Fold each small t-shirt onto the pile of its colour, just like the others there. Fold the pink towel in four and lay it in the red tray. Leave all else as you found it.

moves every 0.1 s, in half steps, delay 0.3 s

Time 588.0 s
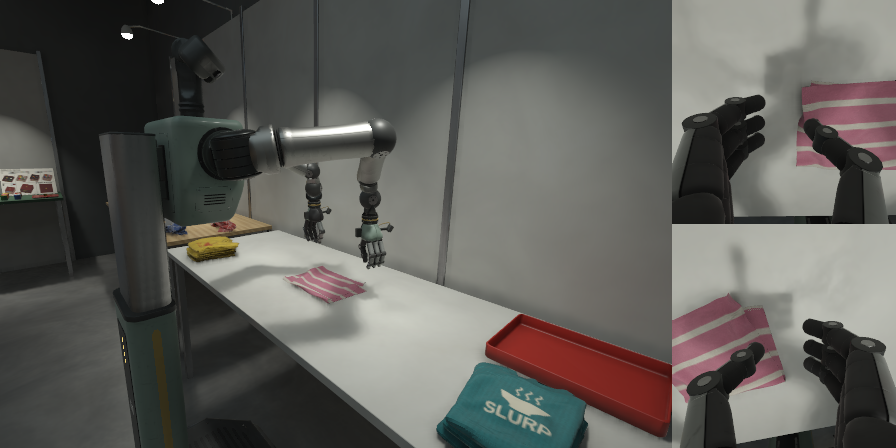C513 R532599533504600503543501410038t500472645i523526647m500527646r477527646e524492464 L477599612504600503561500420038t500529645i523474646m500474646r477474647e407493605

R493508522499528502500t500505499i500497500m500498500r500498500 L503510492500498500500t500496500m500504500r500504500
R493508522500530500500t500501500i500499500m500500501r500499500 L505510492499498502500t500496500
R493512522500530500500 L504510490499498502500t500498500
R495514523499528502500t500505499i500497500m500498500r500497500 L503512492499496502500t500493498i500504499m500504499r500504499
R493514522501528503500t500500501i500501500r500500501 L503514492t500499500i500501500m500501500r500501500
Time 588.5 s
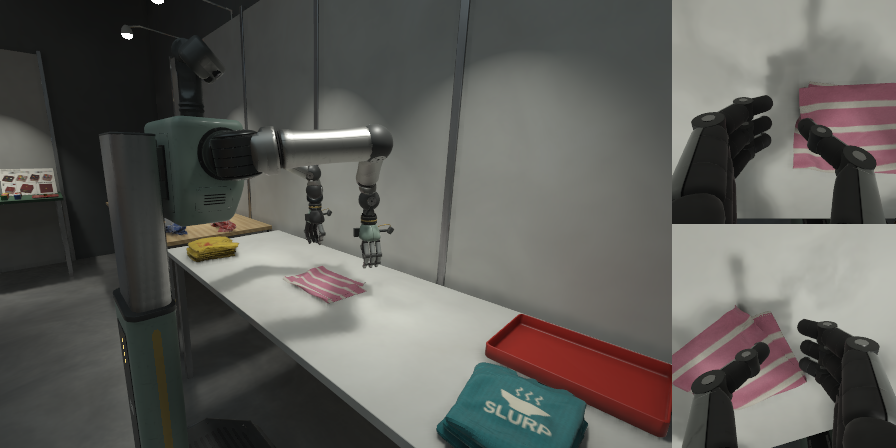C513 R530602539503600502517501401030t500477644i523522646m500524647r477522646e523495470 L479602610503600502562500422024t500522644i523480646m500480646r477480646e410495604

R493514522502530501500i500501500r500501500 L503516492498498499500t500497500i500502500m500502500r500502500
R493516522500530500500t500498501r500501500 L503516492498498499500t500501501i500499500m500499500r500499500
R493516522500528500500t500499500 L503516492499498502500t500501501i500499500m500499500r500499500
R493516522499528502500 L504516490499498502500
R493518522499530502500 L503518492
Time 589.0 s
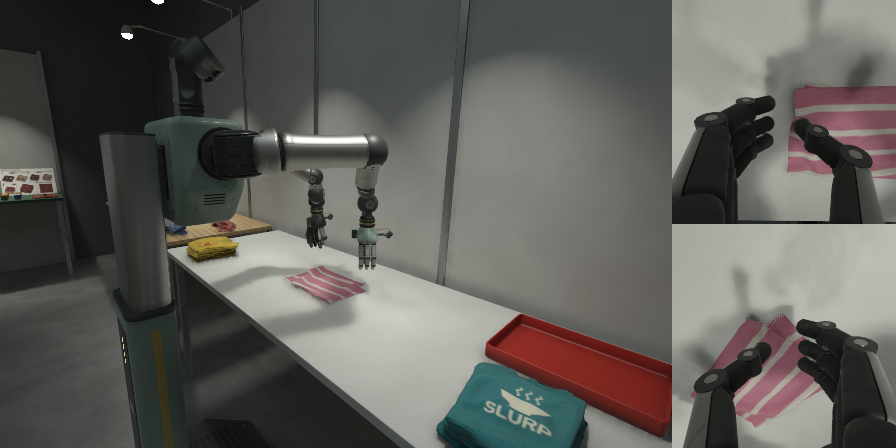C513 R529606545502600501492501400028t500477645i523522647m500523646r477522647e520501477 L480606609502600501564500423019t500519644i523482646m500482646r477482646e412498603

R493518522500530500500 L503518492500498500500
R493518522500530500500 L503518492500496500500
R493518522499528502500 L503518492499496502500
R493520522499528502500 L501520491
R493520522502526501500 L503522492
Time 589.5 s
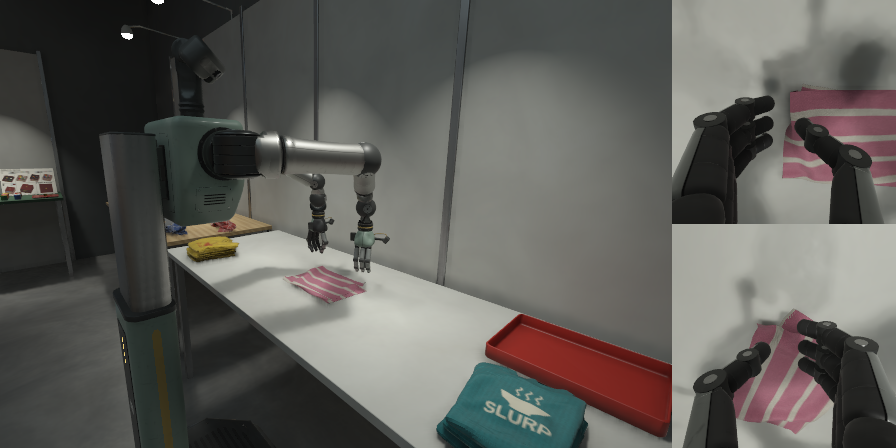C513 R528612552501600500463500407028t500477645i523522647m500522646r477522647e517507484 L481612607501600501566500425021t500520645i523481646m500481646r477481646e415502601

R492522521501524498500 L502522489
R492524521501524498500 L501524491
R492526521500524500500 L503526492
R493528522500524500500 L501528491
R492528521500522500500 L504528490
